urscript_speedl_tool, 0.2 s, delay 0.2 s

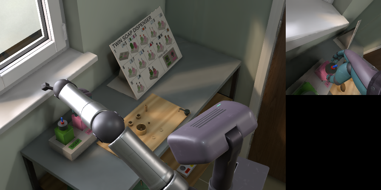R -279 1213 1264, 0 100 0, 34 0 94, 49, tips 15 14 124, 24 78 125, 6 78 125, -10 41 62, -21 39 55. Base. Camera 1354, -1 67 74, 100 1 0

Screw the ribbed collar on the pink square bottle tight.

speedl(in_tool([0.002, -0.005, -0.012, 0.05, -0.02, -1.58]), a=5)
rq_move(127)
set_thumb([0.000, 0.000, 0.000])
set_index([0.000, 0.000, 0.000])
set_middle([0.000, 0.000, 0.000])
set_ring([0.000, -0.001, 0.005])
set_little([-0.002, -0.001, 0.009])
set_base([0.000, 0.000, 0.00])
